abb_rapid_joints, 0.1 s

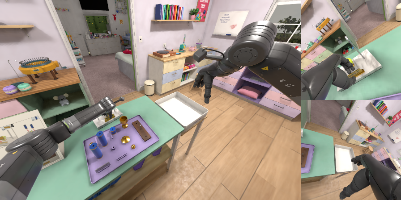R joints 97 50 -63 113 -106 100 -123, 457 -210 380, 0 0 -100, 100 0 0, 96, tips 15 -12 123, 21 106 124, 4 106 125, -13 107 122, -28 104 102. L joints 64 35 -71 72 29 -79 84, 622 307 59, 4 2 -100, -72 -70 -4, 16, tips 14 -30 124, 23 -63 126, 5 -59 123, -10 -42 58, -22 -41 53. Torso joints 335. Base. Head 0 37. Camera 87 0 620, 79 1 -61, 1 -100 0
T_ROB_R: MoveAbsJ [97.4,50.3,-62.5,113.0,-106.4,99.9,-123.5], vmax, fine, tool0;
T_ROB_R: g_MoveTo 96.0;
T_ROB_R: Set_thumb [14.9,-12.0,123.1];
T_ROB_R: Set_index [21.1,105.6,124.2];
T_ROB_R: Set_middle [3.9,106.3,125.3];
T_ROB_R: Set_ring [-12.6,106.7,121.6];
T_ROB_R: Set_little [-28.1,104.4,102.2];
T_ROB_L: MoveAbsJ [64.2,35.0,-70.8,72.3,29.3,-79.0,83.9], vmax, fine, tool0;
T_ROB_L: g_MoveTo 15.8;
T_ROB_L: Set_thumb [14.2,-30.3,124.2];
T_ROB_L: Set_index [23.4,-63.2,125.9];
T_ROB_L: Set_middle [5.1,-59.1,123.4];
T_ROB_L: Set_ring [-9.8,-42.1,58.3];
T_ROB_L: Set_little [-22.0,-40.8,52.7];
Set_torso [334.8];
Set_base [0.0,0.0,0.0];
Set_head [0.4,36.5];

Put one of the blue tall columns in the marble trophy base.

T_ROB_R: MoveAbsJ [97.4,50.3,-62.6,112.8,-106.4,99.9,-123.5], vmax, fine, tool0;
T_ROB_L: MoveAbsJ [66.1,36.2,-71.2,74.5,30.8,-80.9,83.7], vmax, fine, tool0;
T_ROB_L: g_MoveTo 49.6;
T_ROB_L: Set_thumb [15.2,-11.3,124.2];
T_ROB_L: Set_index [23.4,-81.2,124.9];
T_ROB_L: Set_middle [6.1,-84.1,123.4];
T_ROB_L: Set_ring [-9.8,-40.4,63.4];
T_ROB_L: Set_little [-22.0,-39.7,55.7];
Set_base [0.0,-0.1,0.0];
